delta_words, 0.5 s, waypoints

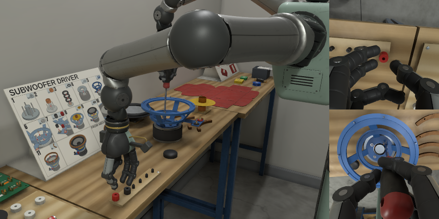R 13 283 1229, 6 100 -4, 49 1 87, 24, tips 0 -12 146, 23 0 143, 0 30 151, -23 3 140. L -108 458 749, 1 100 -1, -48 0 -88, 18, tips 0 18 145, 23 -15 147, 0 -17 146, -23 20 108. Base. Camera 1380, 1 32 95, 100 -3 0

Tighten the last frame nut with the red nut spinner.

R right 1 down 2 away 5 cw 65 tipright 1 close 15t500505498i500499500m500496499r500498499 L right 0 close 1t500500500i500500500m500500500r500500500 B500500500
